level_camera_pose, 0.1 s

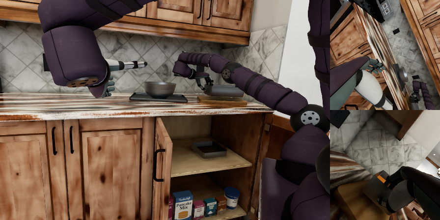R 282 122 1265, 53 82 21, 76 -57 32, 0, tips 18 32 140, 22 47 141, 4 43 140, -12 42 136, -28 48 120. L -111 18 549, 52 -1 85, 79 -37 -49, 114, tips 15 24 137, 21 -109 141, 4 -109 141, -13 -110 136, -28 -111 118. Camera 610, 1 21 98, 100 -5 0
R571531566553582521576443532000t500500500i500500500m500500500r500500500l500500500 L472505387552499585579463451114t500500500i500500500m500500500r500500500l500500500

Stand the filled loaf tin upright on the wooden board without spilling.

R571532567555581521575442531000t501534486i496481490m501491495r501497498l501499500
